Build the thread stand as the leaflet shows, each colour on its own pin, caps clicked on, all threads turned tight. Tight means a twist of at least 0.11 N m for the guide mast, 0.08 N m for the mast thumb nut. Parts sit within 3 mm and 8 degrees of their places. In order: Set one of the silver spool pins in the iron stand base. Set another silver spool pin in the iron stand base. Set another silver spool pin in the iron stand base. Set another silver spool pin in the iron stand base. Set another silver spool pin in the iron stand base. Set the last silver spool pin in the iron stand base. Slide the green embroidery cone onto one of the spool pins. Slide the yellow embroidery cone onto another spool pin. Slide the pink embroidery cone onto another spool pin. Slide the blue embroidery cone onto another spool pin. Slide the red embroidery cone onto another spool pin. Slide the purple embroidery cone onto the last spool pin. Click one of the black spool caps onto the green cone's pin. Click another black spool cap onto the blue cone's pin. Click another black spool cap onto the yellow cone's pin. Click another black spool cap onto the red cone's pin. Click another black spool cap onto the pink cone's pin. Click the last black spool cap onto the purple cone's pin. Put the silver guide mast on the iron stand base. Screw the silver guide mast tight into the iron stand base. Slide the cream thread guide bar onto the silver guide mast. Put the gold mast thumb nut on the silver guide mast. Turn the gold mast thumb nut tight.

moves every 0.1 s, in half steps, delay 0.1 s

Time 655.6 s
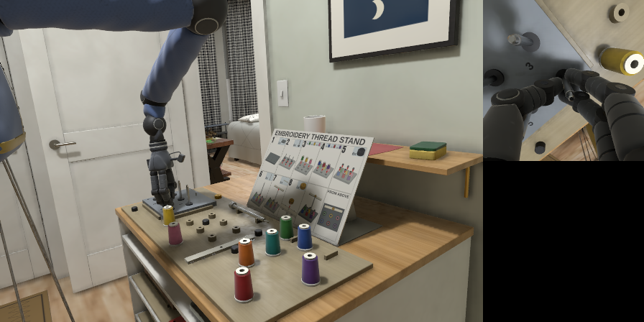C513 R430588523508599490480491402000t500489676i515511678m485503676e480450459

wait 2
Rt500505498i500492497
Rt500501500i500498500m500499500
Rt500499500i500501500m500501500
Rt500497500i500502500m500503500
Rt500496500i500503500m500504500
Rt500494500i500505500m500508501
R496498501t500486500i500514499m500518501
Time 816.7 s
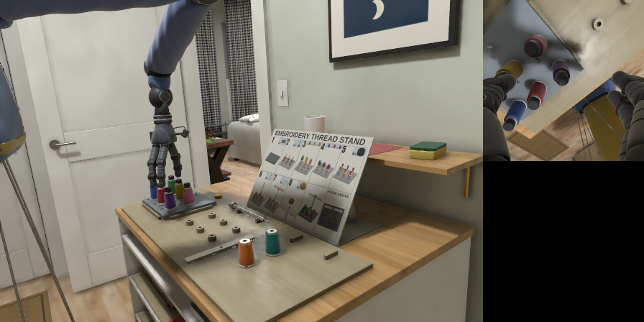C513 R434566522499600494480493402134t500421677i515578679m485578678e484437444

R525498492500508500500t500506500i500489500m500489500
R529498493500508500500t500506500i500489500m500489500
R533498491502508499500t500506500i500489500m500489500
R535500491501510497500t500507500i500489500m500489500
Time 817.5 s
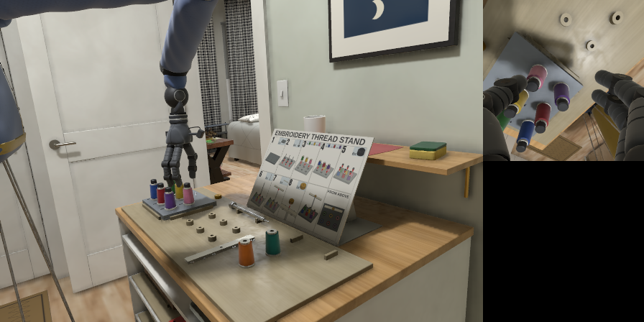C513 R448566518498600495467494406092t500438677i515552678m485552678e486437433

R537500490501512497500t500509500i500488500m500488500e505498468
R537500490502512499500t500509500i500488500m500488500e501498476
R537500490500514500500t500510500i500488500m500488500e503502471
R537500490501514497500t500511500i500487500m500488500
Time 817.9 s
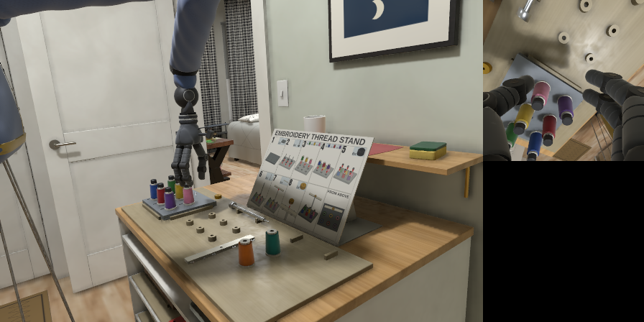C513 R456567516498600496458495409067t500449677i515538678m485538678e487437427

R537502490501514497500t500512500i500488500m500488500
R537500490501514497500t500512500i500494500m500494500
R537502490500514500500t500512500i500496500m500495500
R537504490502514499500t500513500
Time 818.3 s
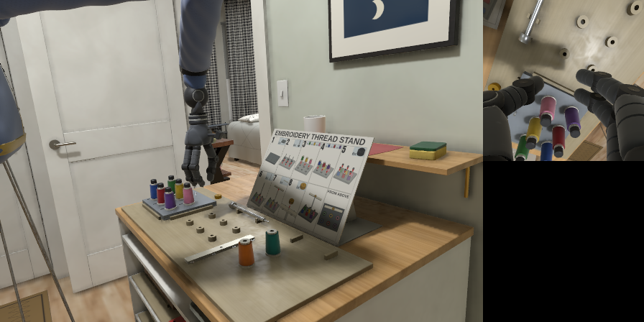C513 R464568513499600496449496414042t500462677i515526678m485527678e487438421

R537504490501514497500t500503499i500496499m500496499
R536504488501514497500t500508497i500491497m500491497
R535504491500512500500t500503499i500498499m500498499
R537506490500512500500t500509498i500496499m500496499
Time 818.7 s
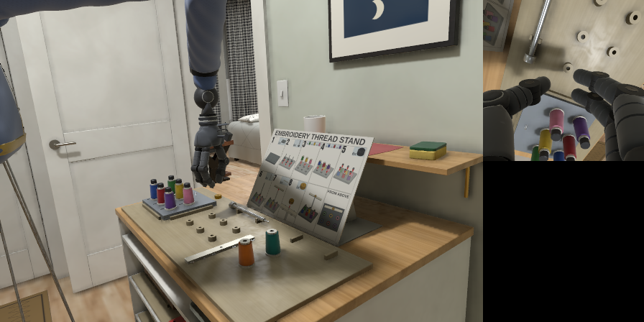C513 R473569511499600497441497420026t500472675i515521677m485521677e488439417

R537506490501514497500t500512497i500494498m500494498
R536508488501514497500t500498501i500503501m500503501
R535508491501514497500t500496503i500505502m500506502e502506482
R535510491501514497500t500493503m500507502e500506489
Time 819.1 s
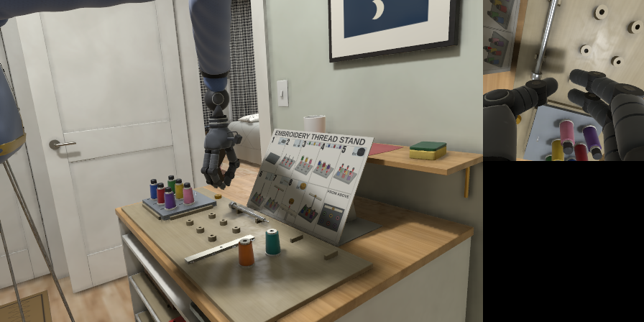C513 R481571509499600498433497426018t500479674i515519676m485519676e488441413

R535510491501512497500
R532514489502512499500
R535512491502512499500i500501500
R533516491501512497500
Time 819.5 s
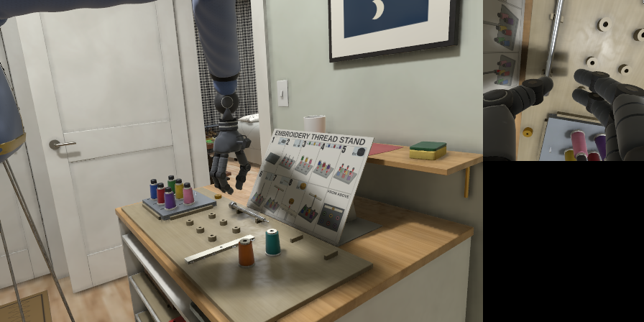C513 R489574507499600499426499432028t500474677i515524678m485524678e488442410

R529520491499512498500
R525524492499510498500
R523526493502510499500
R517524495502510499500
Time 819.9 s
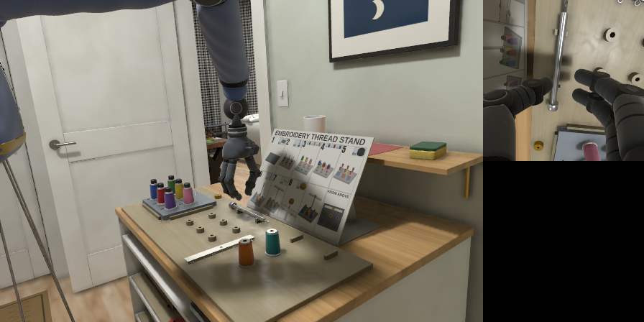C513 R495579505499600499421499438028t500474677i515524678m485524678e488445409

R511524496501508497500
R506524498501506497500
R502522499499506498500
R500516500
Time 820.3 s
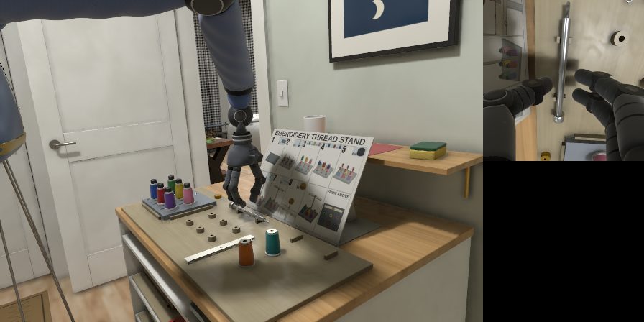C513 R498585504500600500418500443028t500474677i515524678m485524678e488449408

R498512501
R498508501
hold
hold
